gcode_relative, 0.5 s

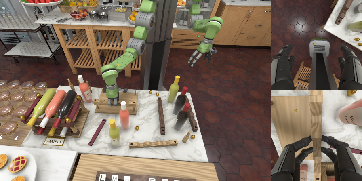R 406 -579 100, 1 0 -100, 90 -43 1, 17, tips 18 -16 146, 18 17 146, -18 17 145, -18 -16 145. L 383 69 238, 0 0 -100, 0 -100 0, 126, tips 18 74 147, 18 -74 147, -18 -74 147, -18 74 147. Base. Camera 976 -662 809, -64 26 -73, 37 93 0

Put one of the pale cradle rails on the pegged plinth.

T1 G91 G1 X-1.8 Y0.7 Z-10.5 A0.0 B0.0 C0.0 S2.6
